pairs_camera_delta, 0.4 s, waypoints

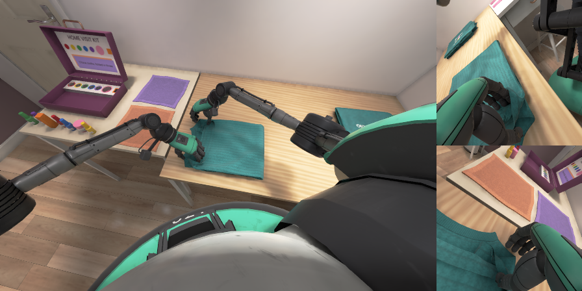R -79 -117 708, -2 53 85, -97 -22 12, 46, tips 15 16 124, 21 77 125, 4 77 125, -13 78 122, -27 80 109. L -115 53 601, -1 51 86, -99 -13 6, 47, tips 15 -16 124, 21 -77 125, 4 -78 125, -12 -78 122, -28 -80 109. Base. Head -20 56. Camera 574, 2 -52 -85

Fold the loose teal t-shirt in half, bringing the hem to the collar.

R: position x=-52 y=-10 z=+2 rotation rx=+0.1 ry=+0.0 rz=+0.0 grip=+1 thumb thumb_x=+0 thumb_y=+0 thumb_z=+0 index index_x=+0 index_y=+0 index_z=+0 middle middle_x=+0 middle_y=+0 middle_z=+0 ring ring_x=+0 ring_y=+0 ring_z=-1 | L: position x=-53 y=-10 z=+3 rotation rx=+0.0 ry=-0.5 rz=-0.9 thumb thumb_x=+0 thumb_y=+0 thumb_z=+0 index index_x=+0 index_y=+0 index_z=+0 middle middle_x=+0 middle_y=+0 middle_z=+0 ring ring_x=+0 ring_y=+1 ring_z=+0 little little_x=+0 little_y=+0 little_z=+0 | base forward=+0 left=+0 turn_left=+0.0
